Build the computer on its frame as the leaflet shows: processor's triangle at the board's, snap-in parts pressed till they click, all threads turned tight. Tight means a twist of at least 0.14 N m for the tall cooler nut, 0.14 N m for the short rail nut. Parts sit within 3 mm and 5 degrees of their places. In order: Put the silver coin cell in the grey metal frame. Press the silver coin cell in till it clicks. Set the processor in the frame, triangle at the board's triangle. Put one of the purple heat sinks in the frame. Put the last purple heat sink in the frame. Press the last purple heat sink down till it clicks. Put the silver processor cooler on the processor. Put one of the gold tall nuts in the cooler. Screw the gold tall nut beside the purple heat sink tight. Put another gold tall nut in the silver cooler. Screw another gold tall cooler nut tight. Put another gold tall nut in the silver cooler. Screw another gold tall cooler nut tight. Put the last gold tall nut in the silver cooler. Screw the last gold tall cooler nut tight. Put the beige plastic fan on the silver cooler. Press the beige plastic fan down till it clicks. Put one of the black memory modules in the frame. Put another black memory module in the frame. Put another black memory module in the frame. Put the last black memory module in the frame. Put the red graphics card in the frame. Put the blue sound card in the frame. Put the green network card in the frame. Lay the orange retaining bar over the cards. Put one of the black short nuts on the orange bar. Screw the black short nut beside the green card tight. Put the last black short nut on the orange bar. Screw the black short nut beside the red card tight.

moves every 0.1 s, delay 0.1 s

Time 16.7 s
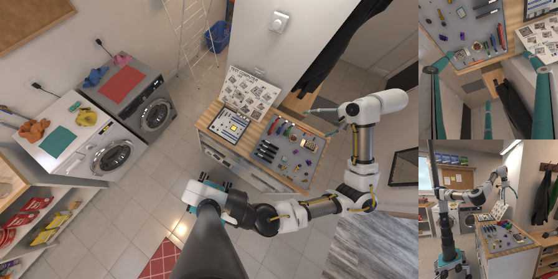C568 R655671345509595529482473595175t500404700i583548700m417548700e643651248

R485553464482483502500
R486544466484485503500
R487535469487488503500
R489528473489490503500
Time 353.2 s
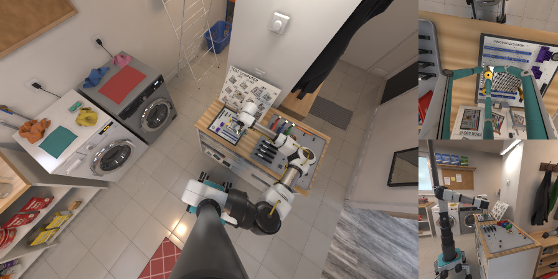C568 R559745365500600500437500578030t500479700i519511700m482511699e617676294

R498498500500431500500
R498499500500431500500
R498500500500431500500e502489501
R499499499500431500500
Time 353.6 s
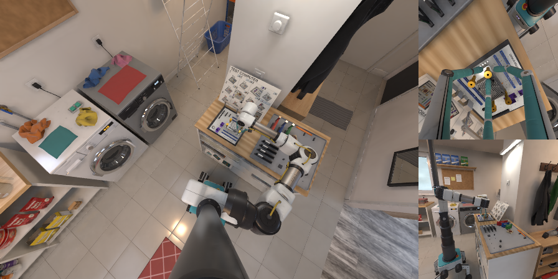C568 R558745365500600500400500506030t500479700i519511700m482511699e618673295

R499498499500432499500
R499499499500432499500
R499499500500431500500
R499499500500431500500
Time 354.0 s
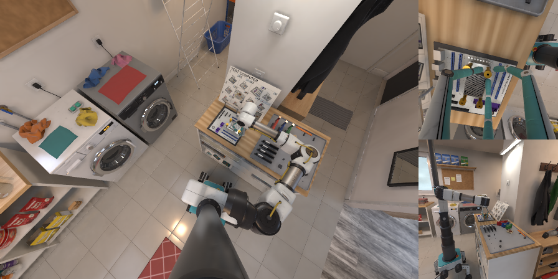C568 R558746365500600500428500430030t500479700i519511700m482511699e618670295

R499499499500431500500e502491500
R498499499500431500500t500504500i497499500m502499501
R498498499500431500500t500506500i495498500m503498501
R498499499500435500500t500506500i495497500m504498500
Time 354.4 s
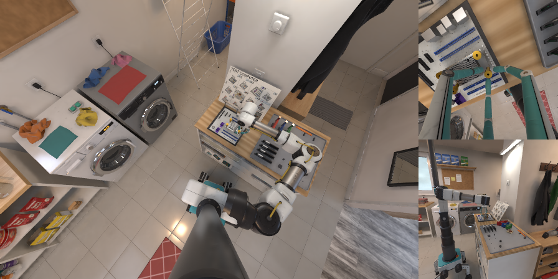C568 R558746365500600500504500400026t500482700i517510700m483510700e618667296

R499499500501455500500t500506500i495497500m505497500
R499499499501477500500t500506500i495497500m505497500
Rt500501500i499499500m505497500
R499499499500498500500t500504499i497497499m503499499
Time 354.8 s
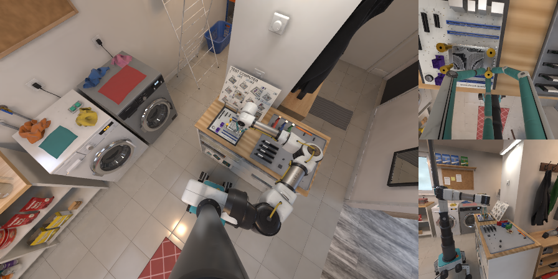C568 R558746365500600500551500414016t500486701i513508701m487507700e619665296

Rt500510496i489493495m509495496
Rt500515494i484490493m513492494
R498499499500504500500t500514495i485491494m514492494
R498498498500523500500i485491494m515492494e500500500
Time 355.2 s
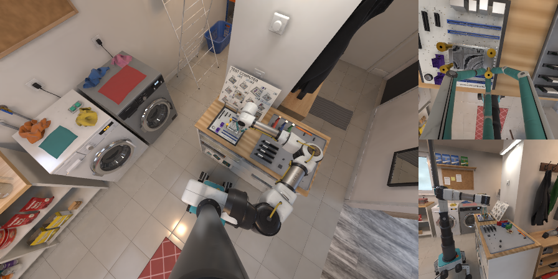C568 R558746365500600500552500415014t500488700i512507700m488507700e619665295

R498498498500545500500t500515495i483490493m517490493
R499498498500561500500t500516494i480490492m517488492
R499499499500568500500t500517494i478491492m517487492
R499498499500569500500e500506499
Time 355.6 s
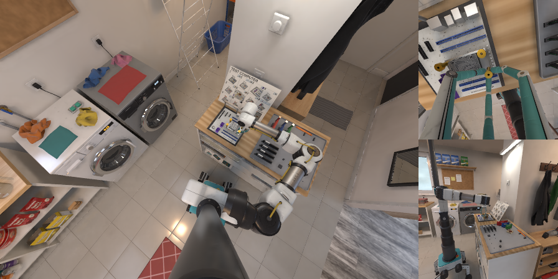C568 R558746364500600500502500400014t500488700i513506700m489507699e619666295

R498498498499569500500i478492492
R498498498499569500500
R498498498500569500500
R497498499500569500500
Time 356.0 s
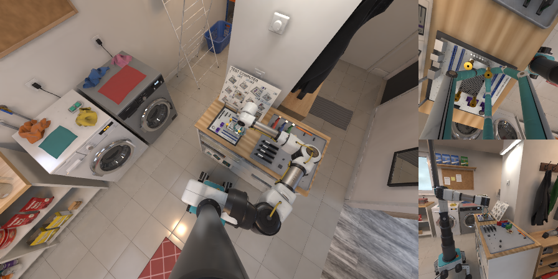C568 R559746364500600500428500431013t500488700i512507700m488506699e618669295

R497499499500569500500e499508499
R497498499500570500500
R497498499500570500500
R497498499500569500500
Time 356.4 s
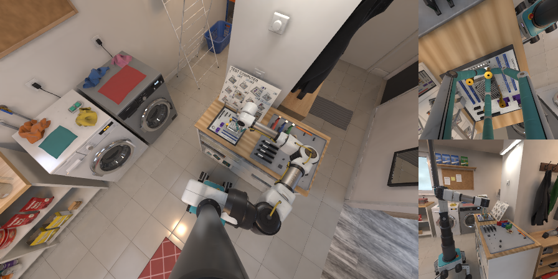C568 R559745364500600500400500507013t500488700i511507699m488506700e618671295

R497498500500569500500i481490492m520489491
R498499500500569500500e499509498
R498498500501569500500
R498498500501568500500
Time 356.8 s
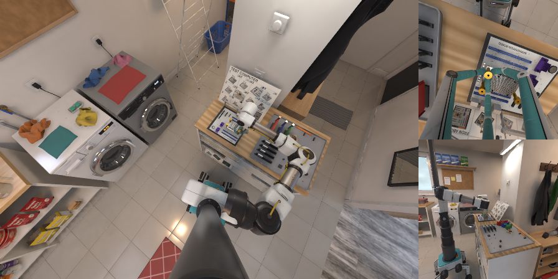C568 R558745364500600500439500579013t500488699i511507699m488506699e617675294

R498498500500568500500
R498498500500569500500
R498499500500569500500e498510497
R499499500501569500500
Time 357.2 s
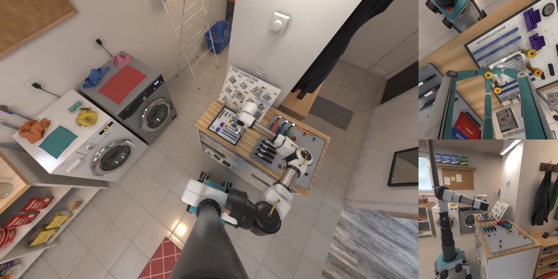C568 R558745364500600500517500599013t500488699i511507699m487506699e616679294

R499498499501569500500
R499498499500569500500
R499498499500569500500t500512496i486492495m516491494e497513497
R499499499500569500500t500504499i495497498m505497498
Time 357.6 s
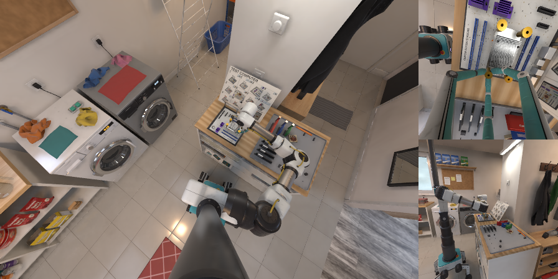C568 R558746364500600500584500554013t500488699i512507700m488507699e615684293

R499498499500561500500t500499500i499500500m499500500
R499499499500522500500t500499500i500501500m498500500
R499499499500478500500t500498500i500501500m498500500
R499499499500446499500t500498500i501501499m498500500e506486501
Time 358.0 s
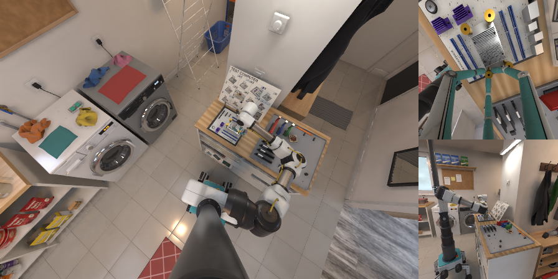C568 R558745364500600500600500503018t500486700i514508700m486508700e613688292

R499499499500435499500t500494500i504503499m495502500
R499499500500432500500t500493500i505503499m496503500
R499499500500431500500t500495500i503502500
R499499499500431500500i501500500
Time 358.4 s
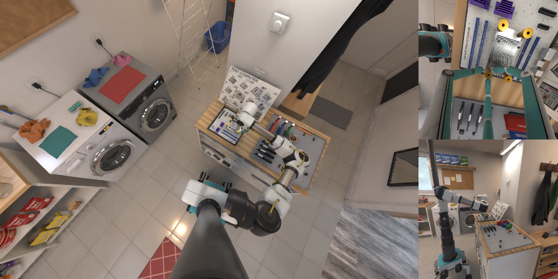C568 R559746365500600500570500572029t500479700i518511699m482510700e615684293

R499498499500431500500e506484501
R498499499500431500500
R499499500500431500500
R498499500500432500500
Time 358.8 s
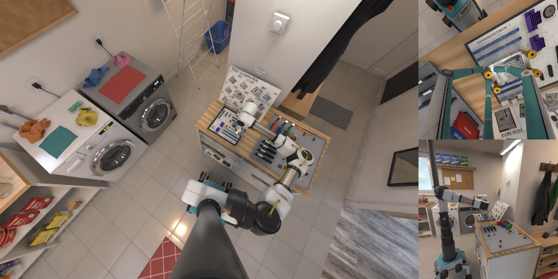C568 R559746364500600500493500600030t500478700i519511699m482511700e617679294

R499499499500432500500
R498498499500431500500
R498499499500431500500e503488501
R499499500500431499500
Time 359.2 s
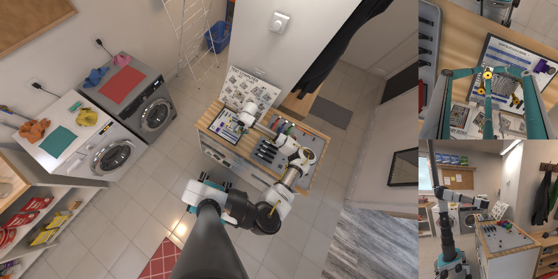C568 R558746364500600500422500562030t500478700i519511699m482511700e617675294

R499498500500431499500
R499499499500431499500
R498498499500431500500
R499499499500431500500
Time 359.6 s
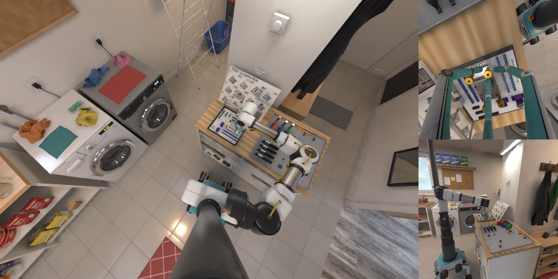C568 R559746364500600500401500484030t500478700i519511699m482511700e618672295

R498499500500432500500e502489501
R499499500500432500500
R499499499500431500500
R499499499500431500500
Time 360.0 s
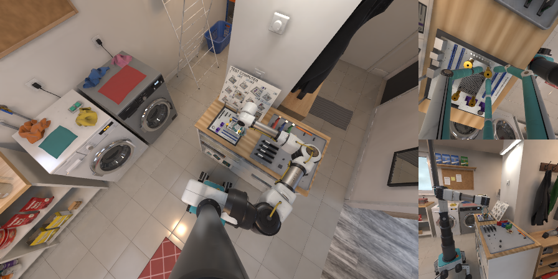C568 R558746364500600500445500416030t500478700i519511699m482511700e618668295

R499499499500431500500t500504500i498498500m503498500
R499499499500431500500t500506500i496497500m505497500
R498499500500435500500t500506500m505497500e501493500
R498498500501454500500t500506500i496498500m505497500
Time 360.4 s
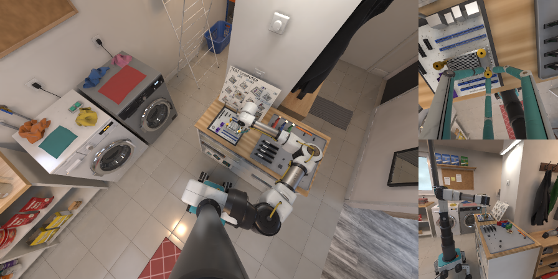C568 R559746364500600499525499403022t500483700i516509699m485509700e619666296

Rt500506500i496498500m505497500
R499499499t500502499i496498500m505497499
Rt500505498i495496498m506497498
Rt500511496i488492495m513493495
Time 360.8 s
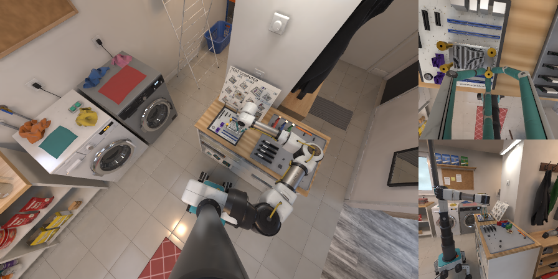C568 R558746365500600500553500415016t500486700i513508700m488507700e619665296

R499499499500504500500t500516494i482489492m520490491
R499499499500523500500t500516494i482489492m520490491
R499498499500545500500
R499498499500561500500i481489492e500505499
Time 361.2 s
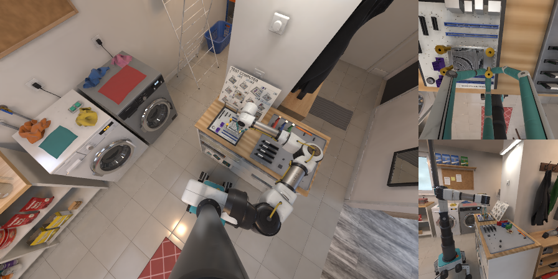C568 R558746364500600500540500408013t500488699i513507699m490506699e619665295

R500499499500567500500m518490492
R499499499500569500500
R499498498500569500500
R499498498499569500500e500506499
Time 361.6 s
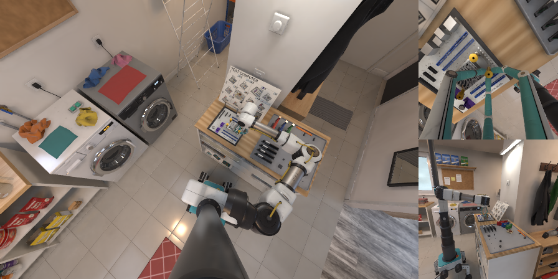C568 R559746365500600501462500408013t500488699i513506699m490506699e619668295

R499499498499569500500
R499499498500569500500
R498498497500569500500
R498498497500569500500
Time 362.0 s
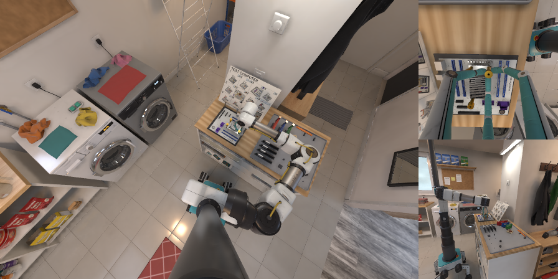C568 R559746364500600500406500466013t500488699i513507699m489506699e618670294

R498499498500569500500e499509498
R497499498500569500500
R497498498500568501500
R497498498500568501500
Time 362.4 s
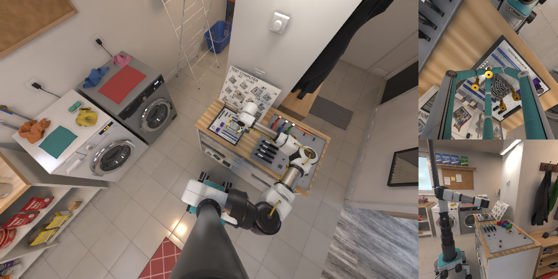C568 R559746364501600500412500547013t500488699i513507699m489506699e618673294

R497498498500569501500e498509499
R496498498500569500500
R496498499500569500500
R496498499500569500500
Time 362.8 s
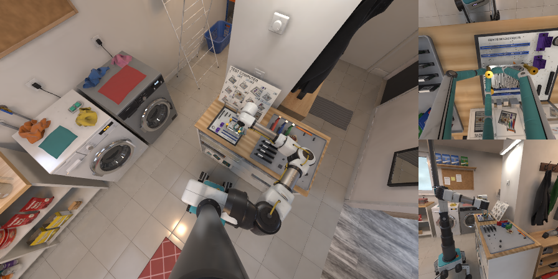C568 R559746364500600500475500597013t500488699i513507699m489506699e617677294

R497498499500569500500e497511498
R497498500500569500500
R497498500500569500500
R497499500501568500500
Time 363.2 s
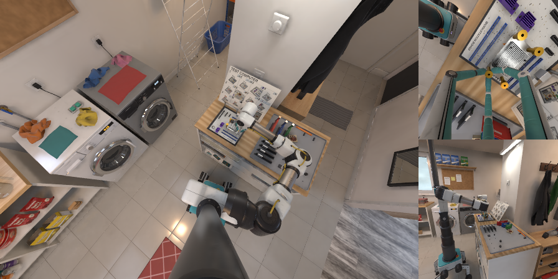C568 R559746364500600499555500583013t500488699i513507699m490506699e615681294

R497498500501568500500t500511496i485492494m514492494e497513497
R498498500501569500500t500504499i495497498m505497498
R498498501500562500500t500499500i501500500m499500500
R498499500500523500500t500499500i501500500m499500500
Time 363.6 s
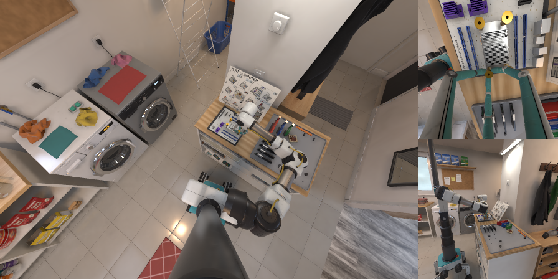C568 R558746364500600500599500516015t500487699i514507699m489507699e614686293

R498499500500478500500t500499500i501501500m499501500e504493500
R499499499500446500500t500498500i502501500m499501500
R500498500500434500500t500494500i504503500m495503500
R499499499500432500500t500494500m494503499
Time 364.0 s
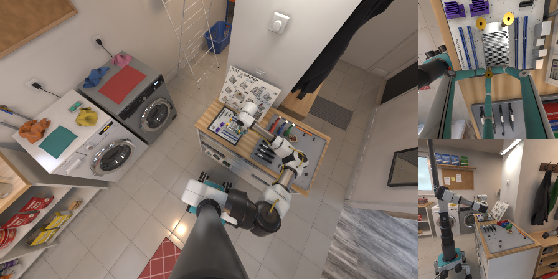C568 R558746364500600500592500538020t500485699i516509700m486508700e614685293

R499499500500431500500t500496500m496502500
R499500499500431500500t500498500e506486500
R499499500500431500500
R499499499500432500500
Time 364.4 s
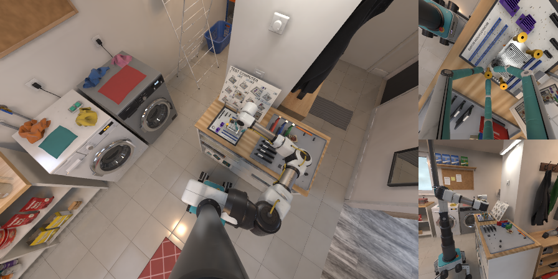C568 R558746365500600500534500594030t500479699i519511700m481511700e616681294

R499499499500432500500
R499498499500431500500
R499499499500431500500e504486501
R498498499500431500500
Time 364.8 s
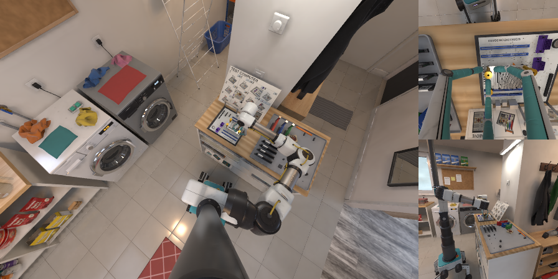C568 R559746364500600500453500588030t500479699i519511700m481511700e617677294

R498499499500431500500
R498498500500431500500
R499499499500431500500
R499499500500431500500
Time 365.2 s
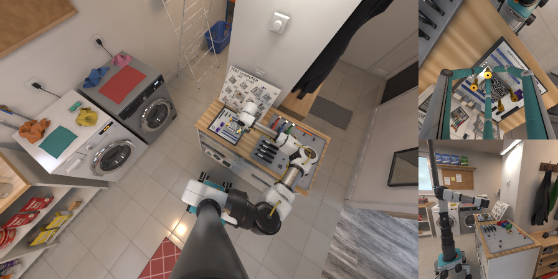C568 R558746364500600500403500525030t500479699i519511700m481511700e618673295

R499499499501432500500e503489500
R498499499501432500500
R498498500501431499500
R499499499500431499500
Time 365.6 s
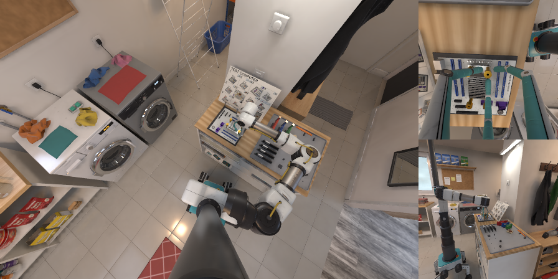C568 R558746364500600500416500445030t500479699i519511700m481511700e618669295

R499499500500431499500
R499499499500431500500
R499499499500431500500t500502500i497498500m503498500
R499499499500431500500t500505500i495497500m505497500e501490501
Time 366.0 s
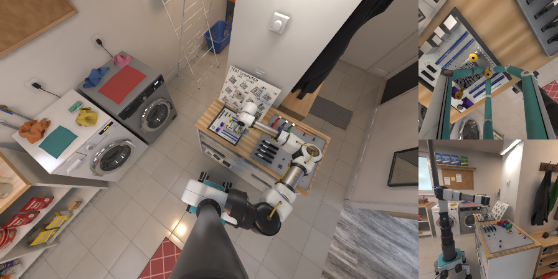C568 R558746364500600500485500401030t500479699i519511700m481511700e618667295

R498499500500435500500m505497500
R498498500500455500500t500505500i495497500m505497500
R498499499500477500500t500505500i495497500m505497500
R499499499t500505500i499500500m505497500
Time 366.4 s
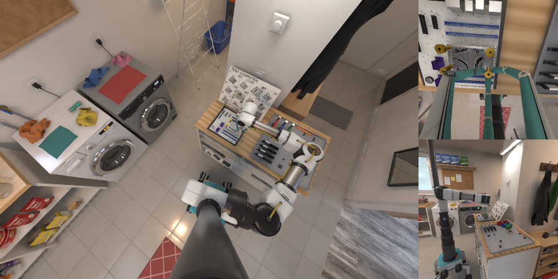C568 R558746364500600500551500414018t500485700i514508700m488507700e619664296

Rt500502499i496497498m504498498
Rt500508497i489492495m510495495
R499499499500503500500t500511496i484490494m514492494
R499499499500518500500t500511496i485491494m513493495
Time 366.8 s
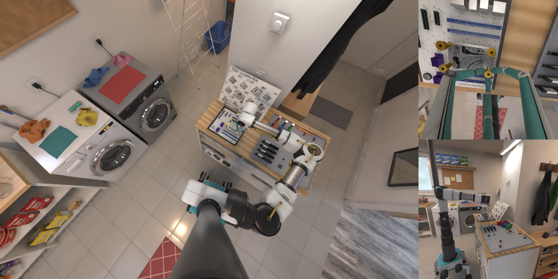C568 R558746364500600500553500415015t500486699i513508700m489506699e619664296

R498499499500534500500i486491495
R498499499500547500500
R499498500500551500500m512491495
R499498500500552500500
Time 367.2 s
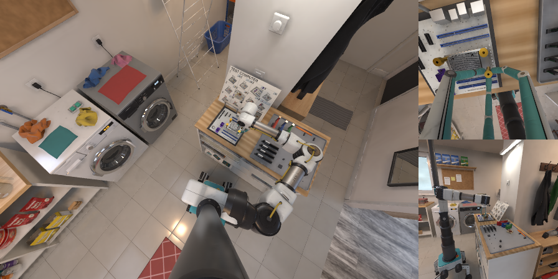C568 R558746364500600500515500401014t500486699i513507700m491507699e619666295

R499499500500552499500e500504499
R499499499500553499500
R499499499500553500500i485493494m510491495
R499499499500553500500
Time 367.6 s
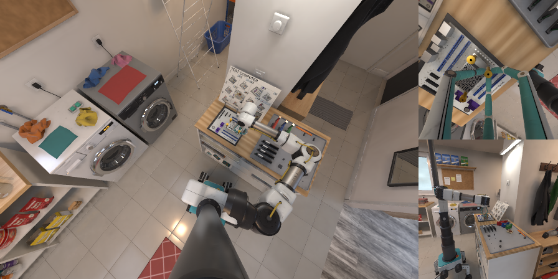C568 R558746364500600500454500411014t500486699i513507700m490507699e619668295

R499499499500552500500
R499498499500552500500e500504499
R499498499500552500500i488492495m512491495
R499498499500553500500
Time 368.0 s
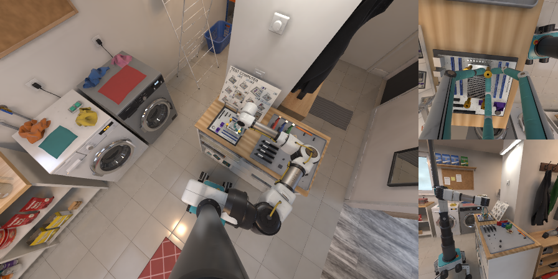C568 R559746364500600500410500456014t500486699i511507699m489506699e618670295

R499499499500553500500
R499499499500553500500t500512496i486491495m514489494
R498499498500552500500t500514495i484490493m516488493
R498498498500552500500t500515495i482488493m518487492e500504499
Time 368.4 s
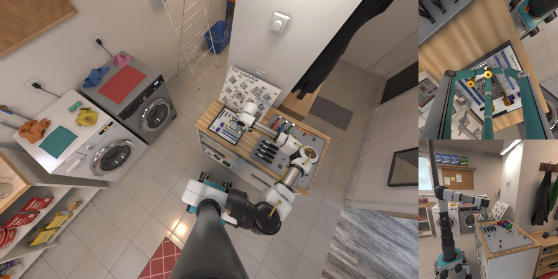C568 R559746365500600500402500519014t500486699i511507699m489506699e618672294

R498498498500552500500
R498498498500553500500
R498499498500553500500
R498499498500553500500
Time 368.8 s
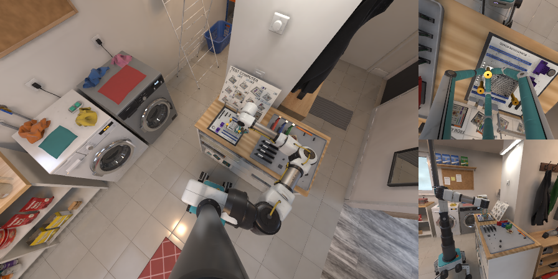C568 R559746364500600500432500574013t500486699i511507699m489506699e618674294

R498499498500552500500
R498499498500552500500
R498499499500552501500e499507498
R498499499500552500500
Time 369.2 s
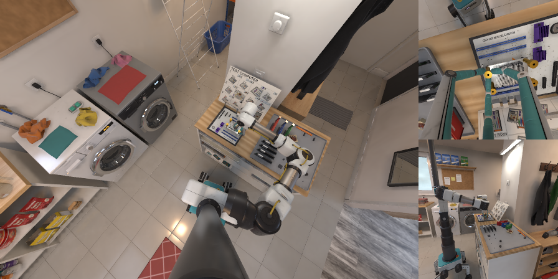C568 R559746364500600500489500599013t500487699i511508700m489507699e617678294

R498499498500553500500m518485491
R498499498500553500500
R498499499500553500500
R498499499500552500500
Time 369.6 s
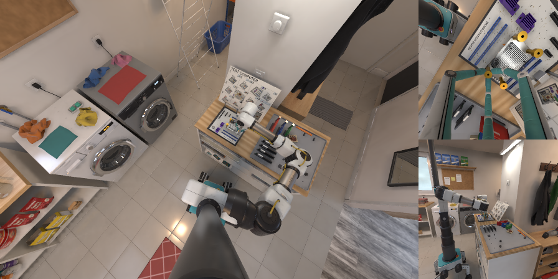C568 R559746364500600500551500586013t500487699i511508700m489506699e616681293

R497499499500552500500e498508498
R497499499500552500500
R497499499500552500500t500511496i487490494m513489494
R497499499500553500500t500504499i496497498m504496498
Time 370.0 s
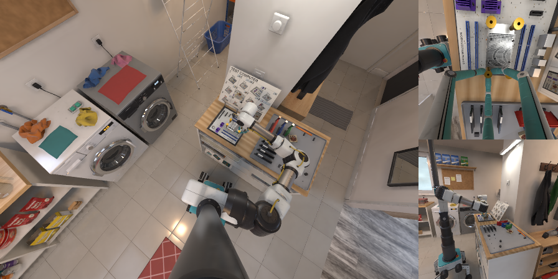C568 R559746364500600500592500539013t500487699i511507700m489506699e615684293

R498499499500546500500t500499500i500501500m499500500
R498499499500512500500t500499500i500501500m499500500
R498499500500473500500t500498500i501501500m498500500e505492500
R498498500500444500500t500497500i501500500m498500500
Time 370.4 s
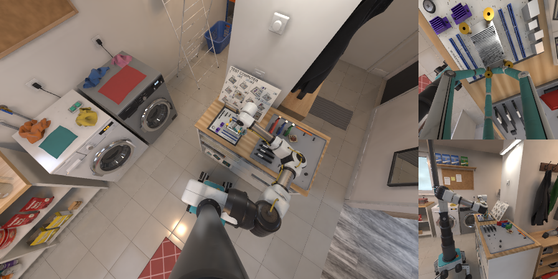C568 R558746364500600500600500503018t500485699i513509700m488508700e613688293

R498498500500434500500t500494500i506502500m495503500
R499498499500432500500t500496500
R499499499500431500500m496502500
R499499499500431500500t500499501i501500500e506486500
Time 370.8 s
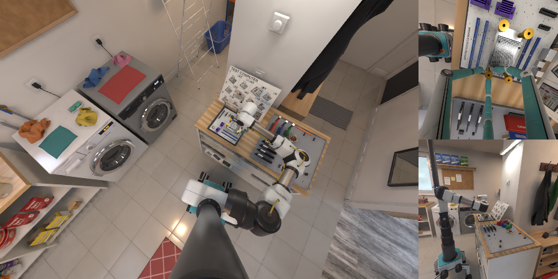C568 R558746364500600500569500572029t500480699i519511700m483510700e615683294

R499499500500431500500
R499499500500432500500t500499500i499499499
R499499499500431500500
R499499499500431500500e504488500
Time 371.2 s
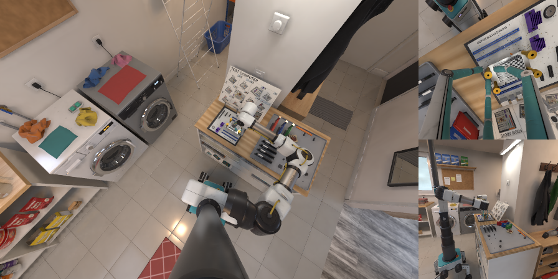C568 R558746365500600500493500600030t500479700i518511700m481511700e617678294

R499499499500431500500
R498498500500431500500
R498499499500431500500
R499498500500431500500
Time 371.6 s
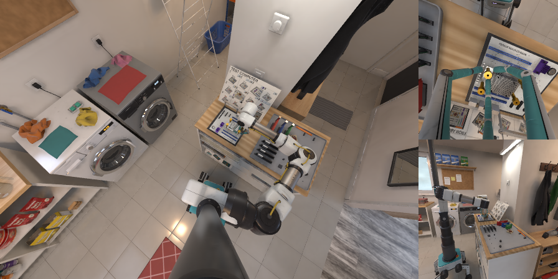C568 R558746364500600500421500562030t500478699i518511699m481511700e618675294

R499499499500432499500e502489501
R499499499500432499500
R498499499500431500500
R498499499500431500500
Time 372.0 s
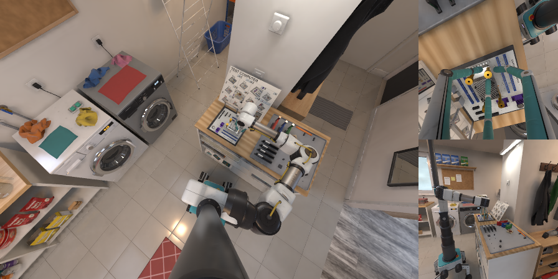C568 R559746364500600500401500484030t500478699i518511699m481511700e618671295

R499499500500431500500
R499499500500431500500e502490501
R499499499500431500500
R498498499500431500500
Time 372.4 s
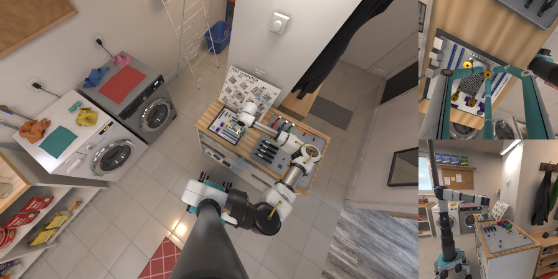C568 R558746364500600500446500416030t500478699i518511699m481511700e618668295

R499498499501432500500t500502500i498499500m503499500
R499499500501432500500t500505500i496498500m505497500
R499499500500435500500e501492500
R499499500500454499500t500505500i496498500m505497500
